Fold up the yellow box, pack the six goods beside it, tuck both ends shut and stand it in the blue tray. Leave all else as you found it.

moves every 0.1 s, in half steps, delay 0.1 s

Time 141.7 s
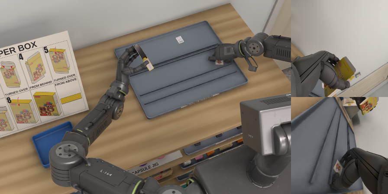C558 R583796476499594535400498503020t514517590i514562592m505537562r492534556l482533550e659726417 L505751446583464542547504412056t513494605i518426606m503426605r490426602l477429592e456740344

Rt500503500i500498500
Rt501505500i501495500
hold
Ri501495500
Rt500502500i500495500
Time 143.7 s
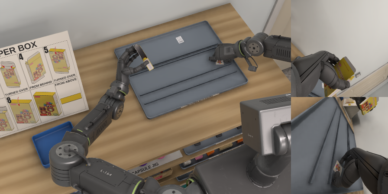C558 R583796476499594535400498503015t514520591i514558592m505537560r492534553l482533548e659726417 L505751446583464542546504412056t513494605i518426606m503426605r490426602l477429592e456740344

hold
R500496498
R500494498
hold
R498492498
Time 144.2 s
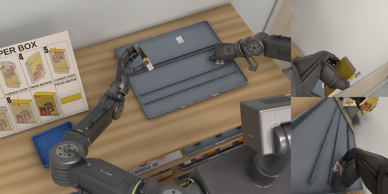C558 R583795476499594535400498503015t514520591i514558592m505537560r492534553l482533548e659726417 L505751446583464542547504412056t513494605i518426606m503426605r490426602l477429592e456740344

R498488498
R498474498498502500500
R493434496488510508500
R479392492476520516500
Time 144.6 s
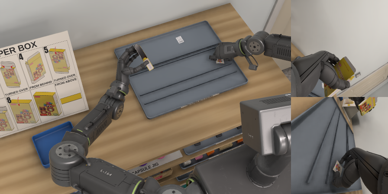C558 R583793476499594534400498503015t514520591i514558592m505537560r492534553l482533548e660725417 L505751446583464542547504412056t513494605i518426606m503426605r490426602l477429592e456740344

R446376483465530522500e487454506
R414382473458534524500e466454518
R391396466456536526500e448454526
R381402464456538528500e442452525
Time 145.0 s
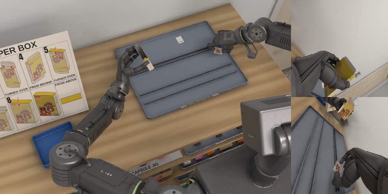C558 R576775474493598518402489519015t514520591i514558592m505537560r492534553l482533548e658719417 L505751446583464542546504412056t513494605i518426606m503426605r490426602l477429592e456740344

R379406462458538528500
R381406460458538528500
R381406460458538528500
R383406461456538528500e430452515
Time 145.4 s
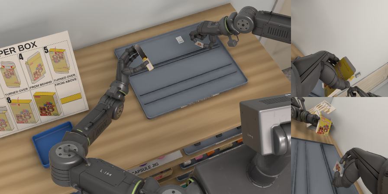C558 R552757466477597493413483547015t514520591i514558592m505537560r492534553l482533548e646709422 L505751446583464542547504412056t513494605i518426606m503426605r490426602l477429592e456740344

R381408460455538530500e427446510
R383408461455538530500e426444504
R380414458457538530500e419442498
R380424456455538530500e414442493
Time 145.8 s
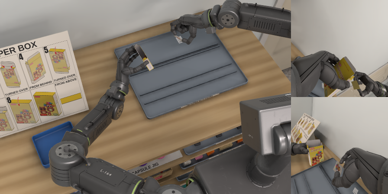C558 R534743459460589477427485567015t514520591i514558592m505537560r492534553l482533548e636701423 L505751446583464542547504412056t513494605i518426606m503426605r490426602l477429592e456740344

R378456447455540530500e405438485
R383488444455540530500e397434475
R419506455467528520500
R460506476
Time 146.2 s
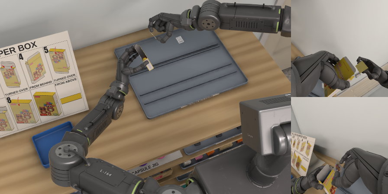C558 R509733449438571466449496586015t514520591i514558592m505537560r492534553l482533548e617688419 L504751446583464542547504412056t513494605i518426606m503426605r490426602l477429592e456740344

R491502492495506503500
R504500499500502502500
R504500499
hold
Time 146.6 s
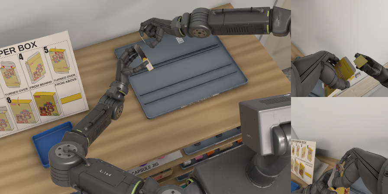C558 R506734448434567466453499588015t514520591i514558592m505537560r492534553l482533548e615686418 L504751446583464542547504412056t513494605i518426606m503426605r490426602l477429592e456740344

R499502496 Lr499504501
R487514491
R476530485
R474540485
